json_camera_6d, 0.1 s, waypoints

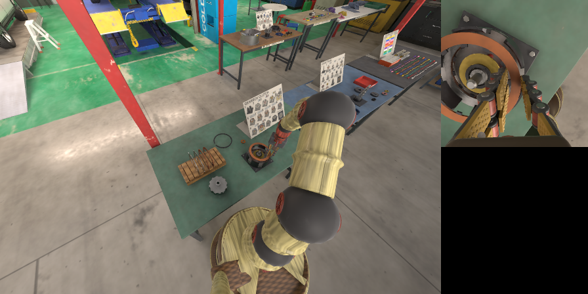R 329 46 980, -4 57 82, 88 40 -24, 18. Base. Camera 930, 0 -59 -81
{"arm": {"position": [0.329, 0.046, 0.980], "rotation": [0.467, -0.712, 0.524, 0.883, 0.405, -0.238], "gripper": 0.018}, "base": [0.000, 0.000, 0.000]}

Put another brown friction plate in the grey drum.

{"arm": {"position": [0.329, 0.064, 1.004], "rotation": [0.466, -0.712, 0.526, 0.884, 0.405, -0.234], "gripper": 0.000}, "base": [0.000, 0.000, 0.000]}
